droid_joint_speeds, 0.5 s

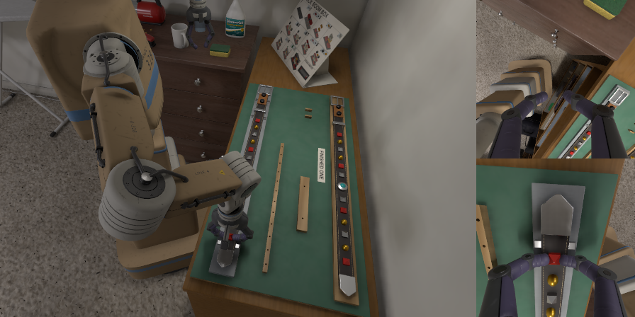R joints 95 92 -120 117 -67 -12 -39, 211 -502 27, 0 0 -100, -88 48 0, 13, tips 0 -17 130, 0 13 131. L joints 128 35 -115 129 -69 21 3, 308 235 213, 0 0 -100, 100 1 0, 25, tips 0 21 146, 0 -20 147. Torso joints 515. Base. Camera 102 -813 757, 23 61 -76, 95 -31 4

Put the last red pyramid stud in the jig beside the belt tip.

[0.00, 0.00, 0.00, 0.00, 0.00, 0.00, 0.00, 0.78, 0.000, -0.018, 0.003, 0.000, 0.027, 0.004, 0.00, 0.00, 0.00, 0.00, 0.00, 0.00, 0.00, 0.80, 0.000, 0.000, 0.000, 0.000, 0.000, 0.000, 0.000, 0.000, 0.000, 0.000]
